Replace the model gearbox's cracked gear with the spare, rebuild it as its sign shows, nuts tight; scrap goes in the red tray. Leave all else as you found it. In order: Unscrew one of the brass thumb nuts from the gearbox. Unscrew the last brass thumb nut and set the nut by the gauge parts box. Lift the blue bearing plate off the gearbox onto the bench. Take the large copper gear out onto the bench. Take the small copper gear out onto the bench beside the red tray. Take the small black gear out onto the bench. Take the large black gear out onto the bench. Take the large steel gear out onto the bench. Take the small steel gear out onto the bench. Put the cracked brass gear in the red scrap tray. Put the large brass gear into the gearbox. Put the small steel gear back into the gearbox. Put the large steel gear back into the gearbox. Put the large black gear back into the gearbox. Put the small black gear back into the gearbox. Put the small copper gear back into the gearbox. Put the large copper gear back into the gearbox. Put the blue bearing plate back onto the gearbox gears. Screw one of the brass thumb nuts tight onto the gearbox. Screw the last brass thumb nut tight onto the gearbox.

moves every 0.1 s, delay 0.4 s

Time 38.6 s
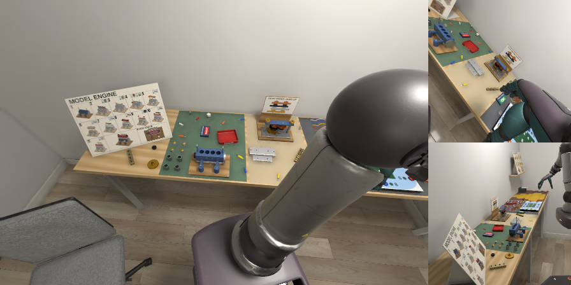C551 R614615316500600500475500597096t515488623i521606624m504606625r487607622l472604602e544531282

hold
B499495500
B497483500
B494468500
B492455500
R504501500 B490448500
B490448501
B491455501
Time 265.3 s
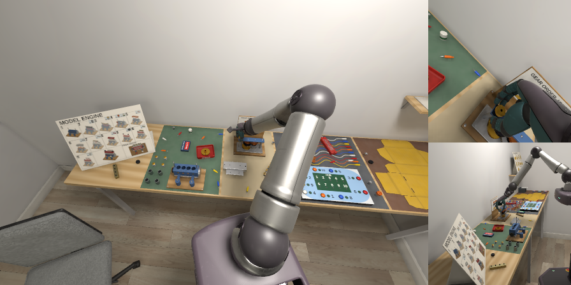C551 R537690412500600500488500599026t515528624i523566625m506571627r490540566l479539559e561568334

R510501529i499493499e457503521
R488500522i499492498m500501500
R475498504i500498499m500503501
R469497498
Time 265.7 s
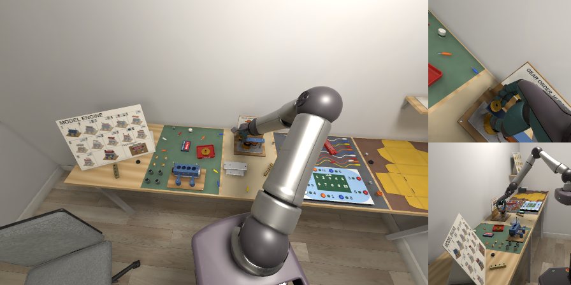C551 R544690412500600500487500599028t515528624i525574627m506566625r490540566l479539559e565569332

R467498500i500501501
R472499487t507503500e508500497
R484499470t509509499
R507499473t505509499
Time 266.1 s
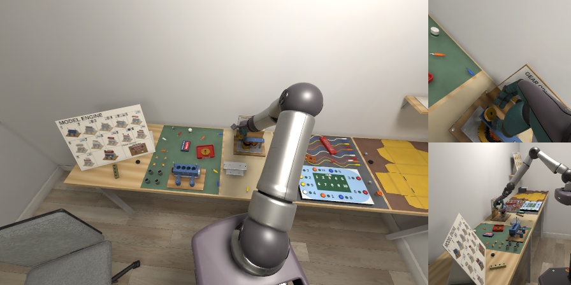C551 R542691417500600500488500599024t510526624i524565625m506565625r490540566l479539559e555569337

R525497489t500502500
R536498499
R542500500t498499500
R529500514t499499500m498492498
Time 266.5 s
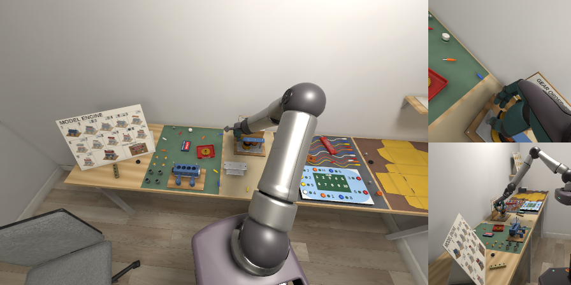C551 R535691412500600499488501599024t516527624i524566626m506566625r490540566l479539559e557568336

R511500529m499493498
R488499522i498492498m500499500
R475498505i500498499
R469498498
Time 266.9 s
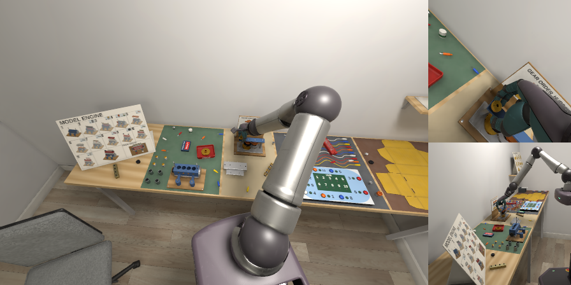C551 R544690411500600500487500599028t515528624i525574627m507568626r490540566l479539559e564568333

R466498500i500501500m500501500
R472499488t507503500
R483499470t509509499e537501485
R505499473t505509499
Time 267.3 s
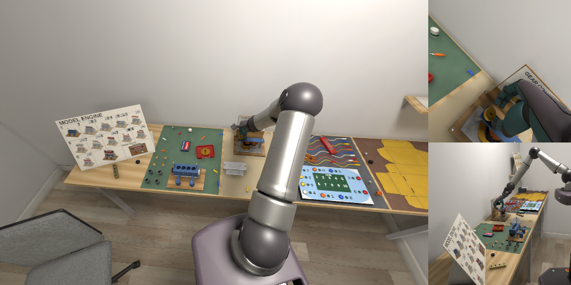C551 R542691417500600500488500599025t510526624i523565625m506566625r490540566l479539559e555569337

R523497489t500502500
R535498499
R543500499t498499500
R531500512t499499500m499492498
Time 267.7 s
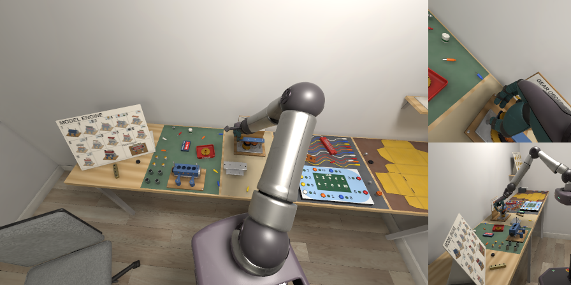C551 R535691412500600499488501599024t516527624i523566625m506566625r490540566l479539559e556568336

R514501529m499492498
R490500524i499491499m500498500
R476498506i500498500m500501500
R469497498
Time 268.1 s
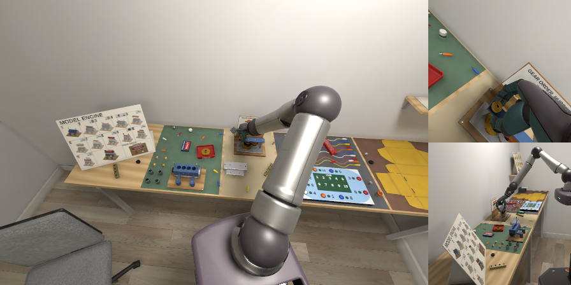C551 R543690411500600500487500599029t516528624i525574626m506569626r490540566l479539559e564568333

R466497501i500501500
R471499490t506502500
R481499471t508508499e535501486
R503499472t506510499
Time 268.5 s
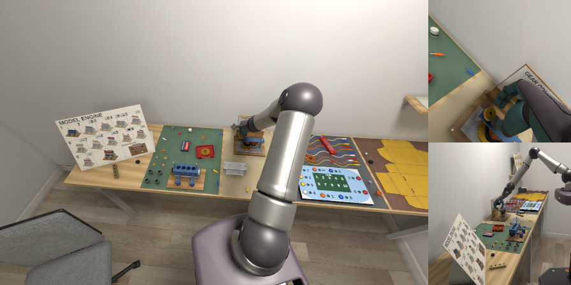C551 R542691417500600500488500599024t511526624i524565625m506565625r490540566l479539559e555569337

R522497487t501503500
R534497499t499500500
R543500499
R532501510m499492498
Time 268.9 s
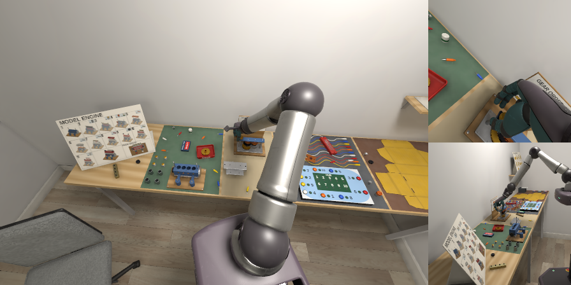C551 R535691412500600499488501599025t516527624i524566625m506566625r490540566l479539559e556568336

R515501528t499499500m499493498
R490499526i498491499m500498500
R472498511i500498500m500501500
R476497492
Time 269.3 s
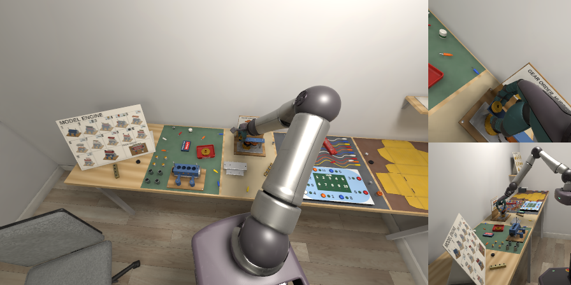C551 R543690411500600500487500599029t516528624i525574626m506569626r490540566l479539559e564568333

R488498483t503502500m500501500
R496498486t508503500i500501500
Rt507504500
Rt502502500
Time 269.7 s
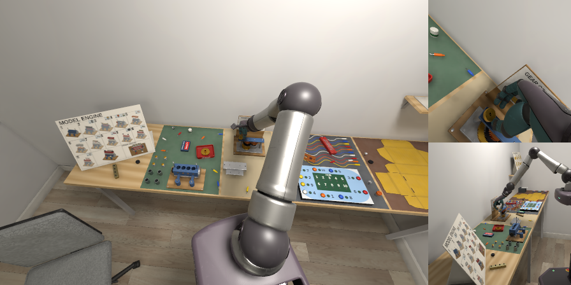C551 R542691418501600500488500599026t510525624i524566625m506566625r490540566l479539559e554569337

Rt499500500
hold
hold
R491500490
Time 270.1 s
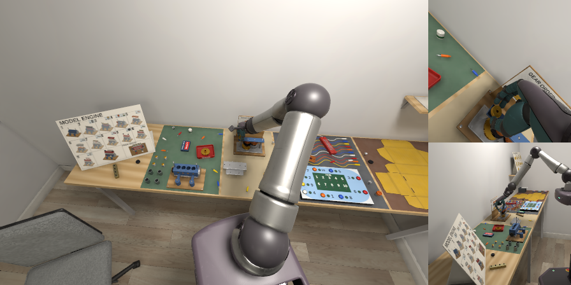C551 R540690414500600500488500599024t516527624i524566625m506566625r490540566l479539559e558568336

R484500483
R493500488
R509500497
R527501498m500493498
R536501497m500491498
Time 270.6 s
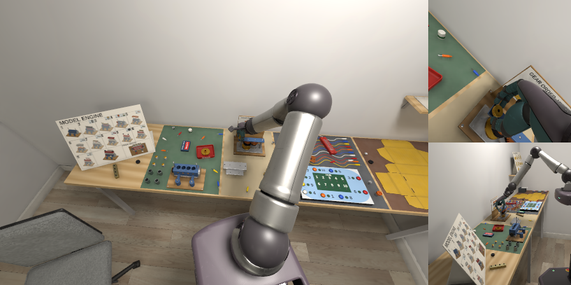C551 R539690413500600500488500599025t515527624i524566625m506568625r490540566l479539559e559568335

R527501512m500490498
R512501529i498494499m500492498
R489500522i498491498m500499500
R476498504i499498500m500503501
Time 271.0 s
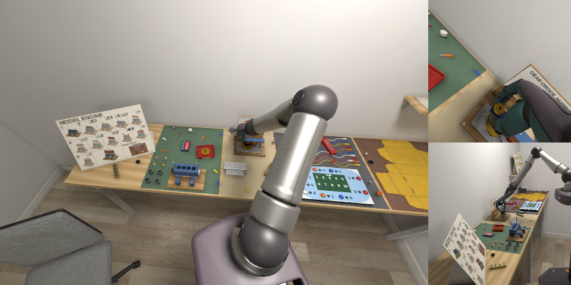C551 R541690412500600500487500599029t515527624i525570626m506571626r490540566l479539559e562568333

R471498494
R472498496t503501500i500501500
R486498496t505504500
R502499491500496500500t507504500i501503500m500504500
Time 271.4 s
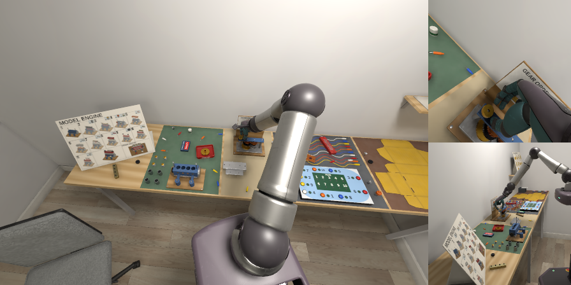C551 R543691418500600500488500599023t514527624i523565625m507563625r490540566l479539559e556569337

R511499490501478500500t506505499e529505492
R511499493501456500500t503502499e527511496
R506499497501440501500t499500500i500501500
R502500498500432501500t498498500
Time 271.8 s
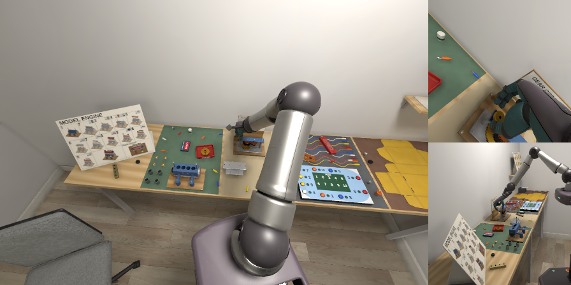C551 R537691416500600500487500599028t514523625i523566625m507566625r490540566l479539559e554568338

R501501496499429500500t497498500
R502500496499428500500
R503500496499428500500
R503500496499432500500t500505500i500495500m500495500
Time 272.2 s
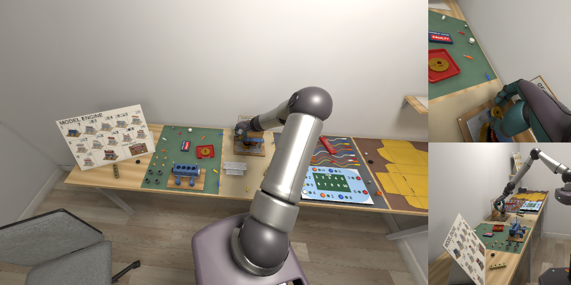C551 R539691415500600501445499583029t517525624i524569625m507570625r490540566l479539559e561571336

R502500497499451500500
Ri500495500m500494500
R501500498500489500500t500504500i500495500m500494500
R500500498500496500500t500504500i500495500m500494500
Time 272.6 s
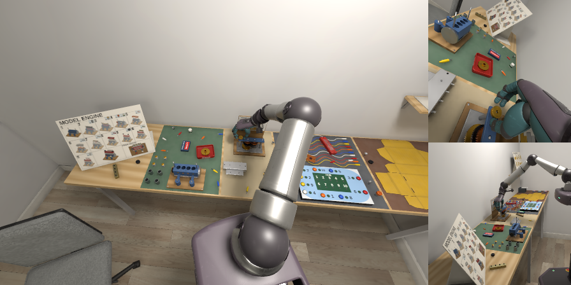C551 R539691414500600501402500519030t515524624i524569625m507570625r490540566l479539559e563583342

Rt500499500i500499500m500498499
R500500499500503499500t501510497i499496498m499494497r500500499l500501499
R500500499500522499500t502521493i498491497m499490495r500500497l500500498e503481493
R500499499500543500500t503528489i498487495m499486493l501500497
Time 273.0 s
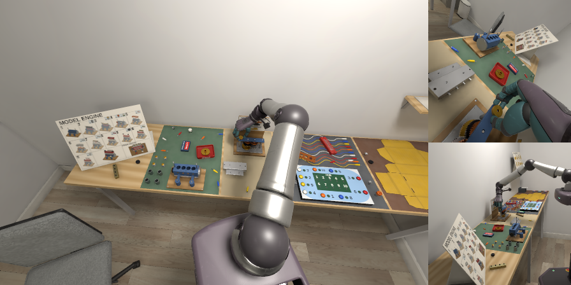C551 R540691414500600500401500486019t515529624i524563626m507563626r490540566l479539559e560593347

R499499499500560500500t502519494i498491497m500491496r500500497l501500497
R500499499501568500500t504521493i498491497m500490496r500500497
R500499499501571500500t506523491i497490496m500489495r500500497l500500498
R500499499500572500500t508527490i497488496m499488495r500500497l500500498
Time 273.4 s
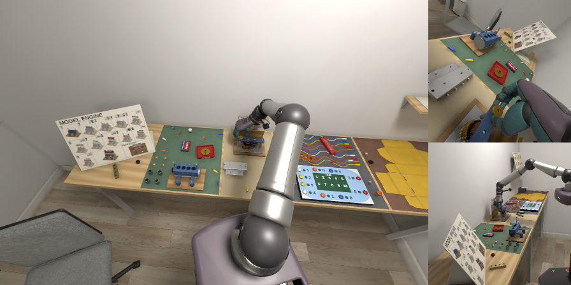C551 R540691414500600500400500496016t514531624i524561625m506561625r490540564l479539558e560592346

R500499498500573500500r500500497l500500498
R500499497500569500500t509520493i498492497m499491496
R500498496500551499500t504507499i500497499m501499500r500500501l500500501
R500498497500530499500t502498501i500501500m501503501
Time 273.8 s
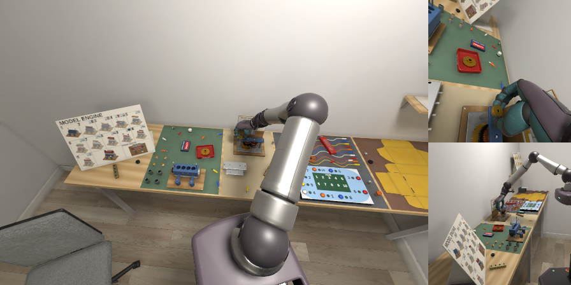C551 R539691414500600500423500564015t510531624i524560625m507561625r490540561l479539555e563578339

R500498498t503496501i500502500m501504500
Rt501496500i499502500
hold
Rt500499500
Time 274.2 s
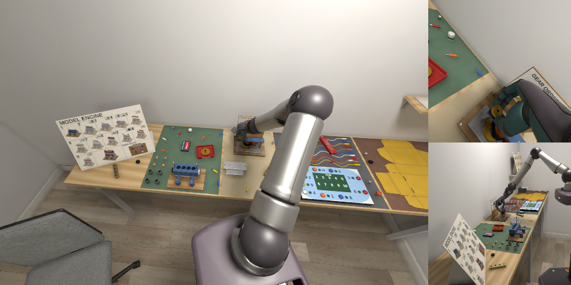C551 R540691414500600500482500598015t508531623i524561625m506562625r491539559l479539554e561570335

Ri500499499
hold
R500499499500488500500t502497500i500504499m500504500r500500502l500500502
R499499500501466500500t504497500i500505500l500500503e509507501
R500500500501446500500r500500502
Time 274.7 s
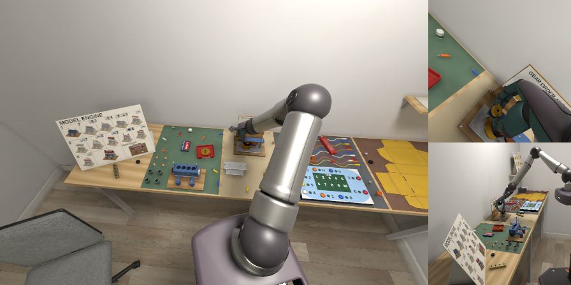C551 R540691414500600500489500599023t510527624i524564625m507565625r491540560l479539555e559568335

R500500499501434501500t503499500i500502501m500502500r500500502
R501500497500442500500t502505501i500497501m500496501r499501504l500500502
R501500496499462500500t501505500m500496500
Rt501505500i500495500m500495500
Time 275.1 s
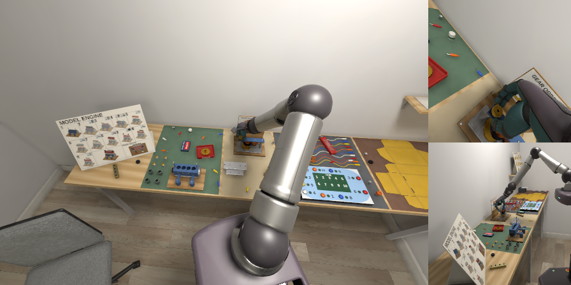C551 R540691414500600500469500595029t513525624i524568625m507568625r491540562l478539557e560569335

R500499498500493500500t500505500i500494500m500494500
Ri500494500
Rt500500499i500499500m500499500
R500500499500512500500t501511497i499495498m499495497r500500499l501500499
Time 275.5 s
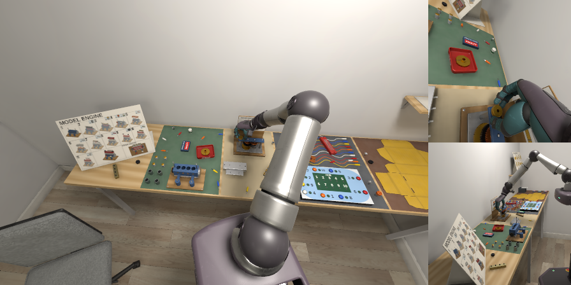C551 R540691414500600500423500563023t515528624i524566626m507565625r490540566l478539559e562575338

R500500499500533500500t502521492i498490496m499490495r500500497l501500497
R499499499500553500500t503528489i497486495m499487494
R499499499500565500500r500500497l501500497
R500498498500558500500t504514496i499495498m500494497r500500499l501500500
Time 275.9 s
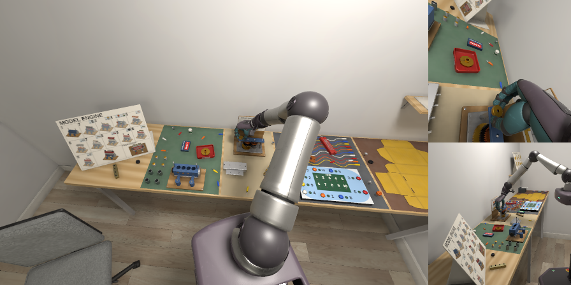C551 R540691414500600500421500561019t515529624i524563626m507563626r490540566l478539559e563576338

R501498498500539500500t505500501i501502501m500499500r500500502l500500502
R502498498t506497501i501505501m500501500r500500502l500500502
R501498498500508499500m500501499
Ri500503500
